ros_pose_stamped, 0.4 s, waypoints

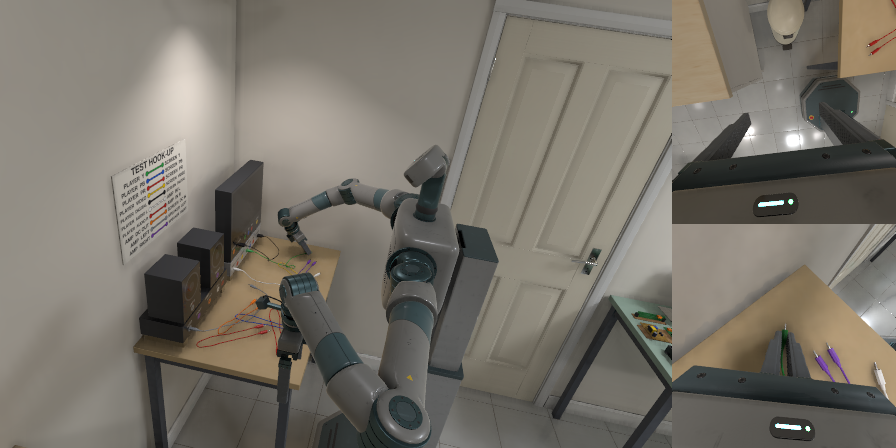R 495 -634 818, -42 -35 -84, -64 77 0, 10. L 333 420 1116, 0 0 -100, 0 -100 0, 128. Base. Camera 209 1126 1918, 8 -88 -46, -98 -16 13
right_pose: {position: {x: 0.4953, y: -0.6337, z: 0.8177}, orientation: {x: 0.327, y: -0.901, z: 0.096, w: 0.270}}
right_gripper: {position: 0.0102}
left_pose: {position: {x: 0.3326, y: 0.4202, z: 1.1158}, orientation: {x: 1.000, y: 0.000, z: -0.001, w: 0.000}}
left_gripper: {position: 0.1280}
base: {forward: 0.0000, left: 0.0000, turn_left: 0.000}

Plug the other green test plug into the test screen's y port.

right_pose: {position: {x: 0.5046, y: -0.6249, z: 0.8753}, orientation: {x: 0.376, y: -0.882, z: 0.111, w: 0.262}}
right_gripper: {position: 0.0005}
left_pose: {position: {x: 0.3324, y: 0.4200, z: 1.1159}, orientation: {x: 1.000, y: 0.000, z: -0.001, w: 0.000}}
base: {forward: 0.0000, left: 0.0001, turn_left: 0.000}
